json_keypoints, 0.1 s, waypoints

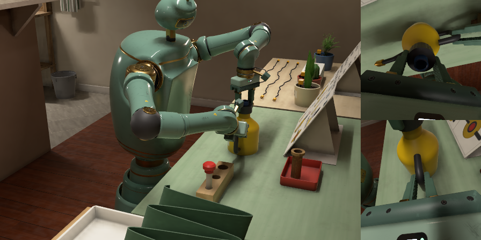R 415 -103 109, -1 82 -58, 100 2 0, 17. L 413 2 183, 1 1 -100, -48 -88 -1, 54. Base. Camera 801 -1543 743, -36 86 -36, 92 39 -1
{"right": {"points": [416.8, -200.7, 178.3, 396.7, -102.9, 109.2, 433.4, -102.3, 109.2]}, "left": {"points": [411.5, 0.2, 303.3, 394.6, -31.0, 182.7, 430.5, 34.2, 183.8]}, "base": [0.0, 0.0, 0.000]}

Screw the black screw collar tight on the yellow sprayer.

{"right": {"points": [416.3, -198.4, 178.9, 404.3, -99.9, 110.7, 424.5, -99.5, 110.7]}, "left": {"points": [412.3, -0.1, 302.1, 383.3, -11.4, 182.0, 441.7, 12.7, 182.3]}, "base": [-0.2, 0.1, 0.000]}
